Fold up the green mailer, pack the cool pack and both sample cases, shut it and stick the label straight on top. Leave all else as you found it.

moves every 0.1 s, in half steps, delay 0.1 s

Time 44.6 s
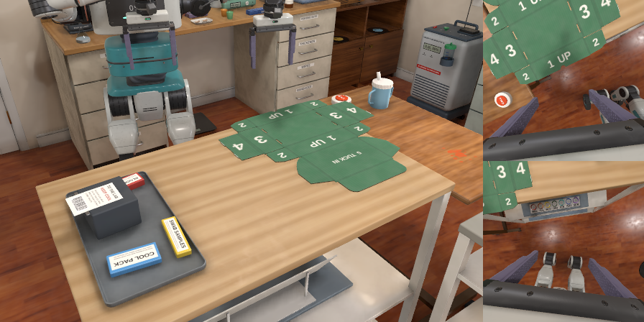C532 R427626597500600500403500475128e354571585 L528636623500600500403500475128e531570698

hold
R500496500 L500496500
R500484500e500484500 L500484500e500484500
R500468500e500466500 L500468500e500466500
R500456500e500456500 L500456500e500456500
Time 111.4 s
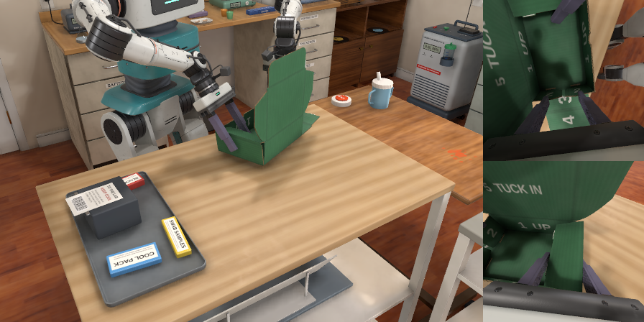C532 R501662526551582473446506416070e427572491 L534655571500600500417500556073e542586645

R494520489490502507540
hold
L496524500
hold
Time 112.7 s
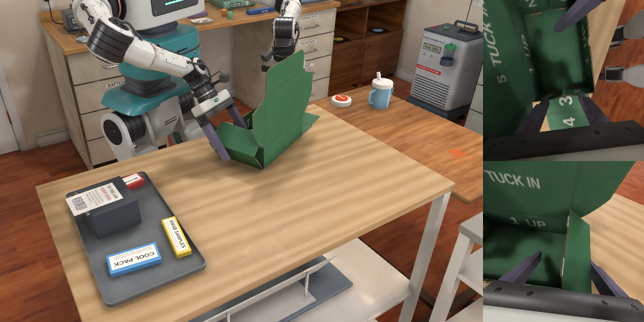C532 R498665522548582469445501416110e427572491 L534655570501600500417501556073e542586645

hold
R500502496
hold
hold
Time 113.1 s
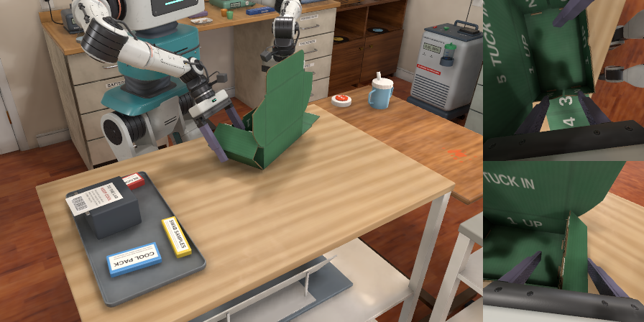C532 R497664520548582469445500416110e425571490 L534655570501600499417501556073e542586645

hold
R502466496521500488500 L496522500
R501432494540498476500e375466465 L494522499
R497434492540498476500e374470473 L493522497
R497452492532500479500e399490489 L493524497
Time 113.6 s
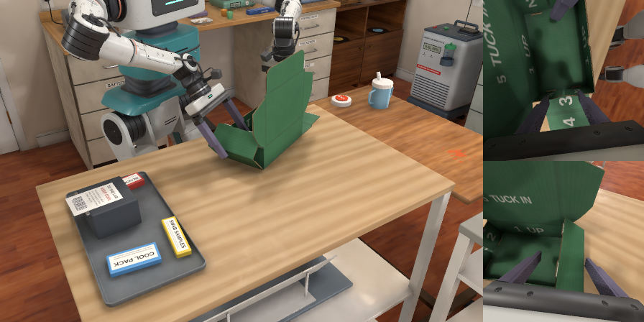C532 R497655519558580484447522418110e406567485 L533655570501600499417501556073e542586644

R498462490528500482500e411496497 L494524499e498508495
R493464486528500482460e413498502 L494522499
R483476470534500478460e397506510
R473494459540500476460e391518518
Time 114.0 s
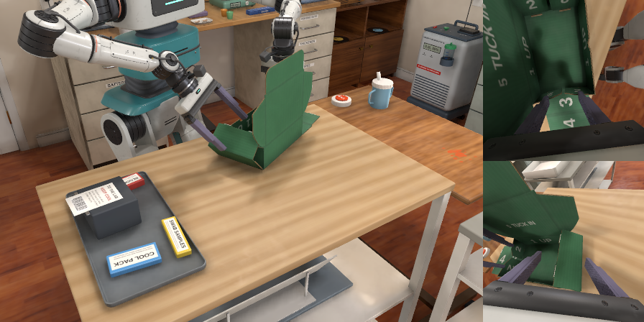C532 R495646517569572502452548426110e384567485 L533655569501600500417501556073e542585644

R481504465526500481500
R493510481510500492460
R500518496503500497465
R503522499
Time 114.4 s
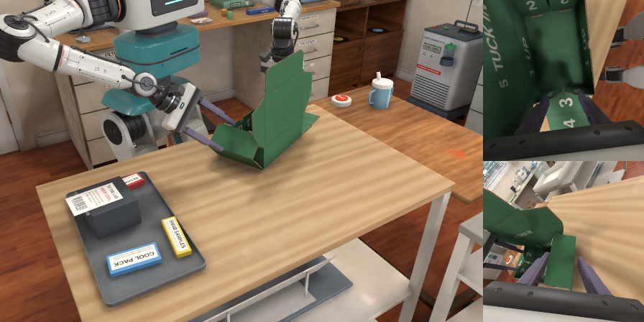C532 R491647511577563513459564436070e375569487 L533655569501600499417501556073e542585644

R504528502
R506532507
R514526517
R521516527
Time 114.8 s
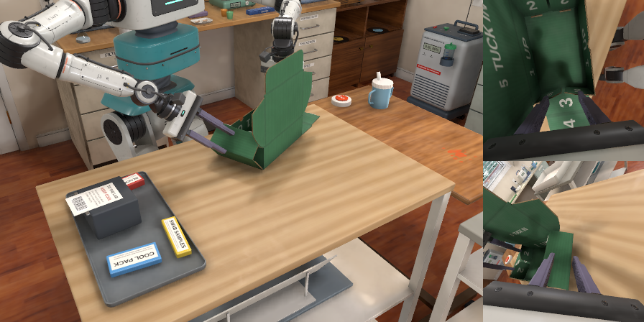C532 R493653513577562513459564436046e378575487 L533655569501600500417501556073e542585644

R524508533
R524504538
R524500538499500502500
R524502533493500506500 L497522503
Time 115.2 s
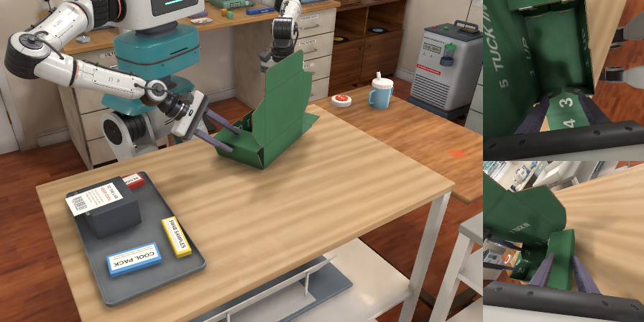C532 R497654520577563513458564436046e383580486 L533655569501600500417501556073e542585644

R520512524477500516500e563500492
R511522514461500526500e591492493
R507530510454498532500
R506538507454498534500
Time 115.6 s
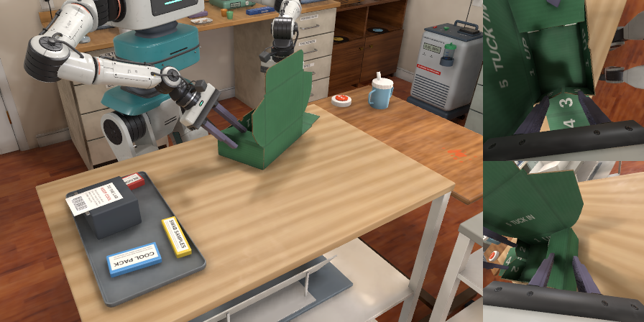C532 R500657524564576493449536422046e401580485 L533655569501600500417501556073e542585643

R505542504454498534500
R504540502457498531460e623506535
R501530498474498519460e576502526
R499520493492500507460
